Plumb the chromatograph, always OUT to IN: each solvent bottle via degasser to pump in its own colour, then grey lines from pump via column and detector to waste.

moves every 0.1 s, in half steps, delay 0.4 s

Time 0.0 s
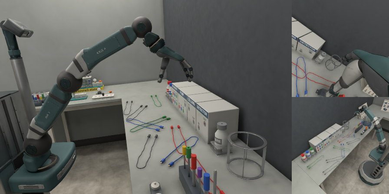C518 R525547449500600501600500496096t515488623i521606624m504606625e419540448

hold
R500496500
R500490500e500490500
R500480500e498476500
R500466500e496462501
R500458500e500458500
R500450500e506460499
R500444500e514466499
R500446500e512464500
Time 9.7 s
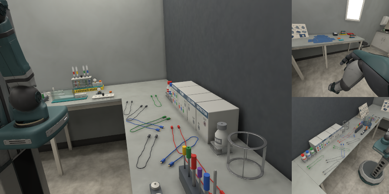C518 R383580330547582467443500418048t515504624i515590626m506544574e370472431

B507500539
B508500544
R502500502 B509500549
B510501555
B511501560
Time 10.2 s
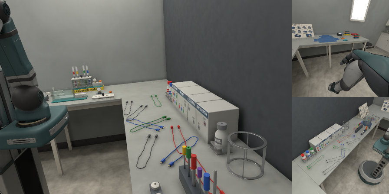C518 R396580333550582471450500413048t515504624i515590626m506544574e374472432

B512501564
B513501568
B514501573
B515501577
B515501579
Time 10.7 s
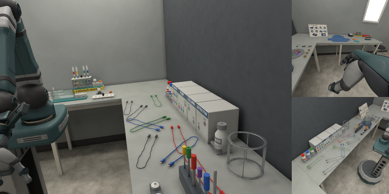C518 R423580344555582482468500405048t515504624i515590626m506544574e383472437

B515501582
R502500502500498500500 B516501584
B516501586
B516501588
R500500500500500500500 B517502590
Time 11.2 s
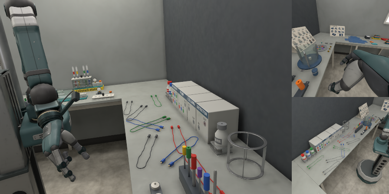C518 R456580367558582497495500400048t515504624i515590626m506544574e393472446

B517502589
B517502589
B516502587
B516502587
B516502587
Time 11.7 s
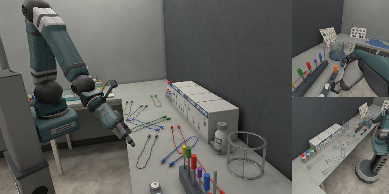C518 R486580405555582516527500404048t515504624i515590626m506544574e401472460

B516502585
B516502582
B515501579
B514501575
B513501573
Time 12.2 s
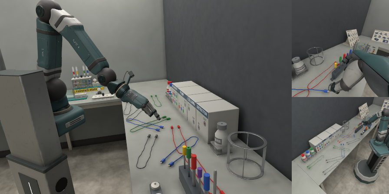C518 R502580450547582532556500417048t515504624i515590626m506544574e404472475

B513501570
R500500500 B512501565
B511501560
R500498498 B510501556
B509501551
